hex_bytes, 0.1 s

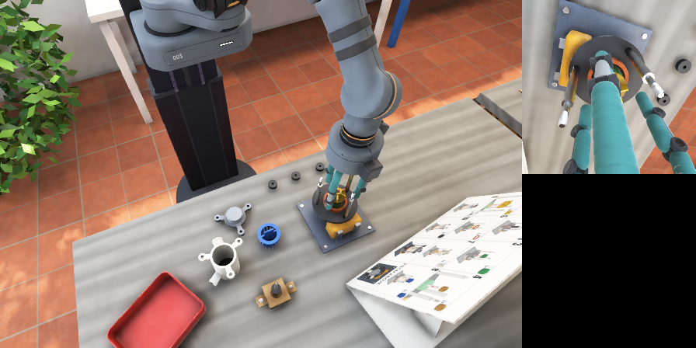R 158 637 397, -1 100 0, -99 -1 12, 70. Base. Camera 1581, -3 81 58, 100 4 0

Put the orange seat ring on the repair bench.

80080286D800800800739800800800
